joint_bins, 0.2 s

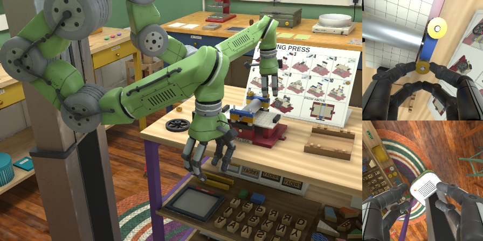R joints -3 -53 82 87 111 158 -115, 342 -192 196, 0 0 -100, -65 -76 0, 48, tips 18 -32 146, 18 32 147, -18 32 146, -18 -32 147. L joints 35 6 37 68 135 133 4, 473 454 135, 11 0 -99, 4 100 0, 18, tips 18 17 146, 18 -17 146, -18 -5 142, -18 5 142. Torso joints 826. Base. Camera 479 -991 715, -22 87 -43, 97 22 -4

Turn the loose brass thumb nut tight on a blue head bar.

128 128 128 128 128 128 128 97 128 128 128 128 128 128 128 128 128 128 128 128 129 125 141 113 130 134 39 6 128 128 128 128 128 128 128 128 128 128 128 128 128 128 128 128
